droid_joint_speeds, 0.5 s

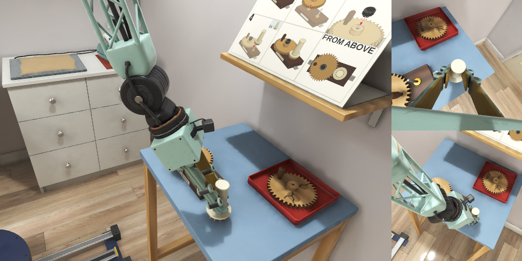R joints 37 55 106 -1 -13 1, 780 -565 78, 43 -32 -84, -60 -80 0, 34. Torso joints 224. Camera 448 -948 594, 46 71 -53, 86 -50 6

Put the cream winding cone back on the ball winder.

[-0.17, -0.19, 0.13, 0.05, 0.06, -0.04, 0.86, 0.000]
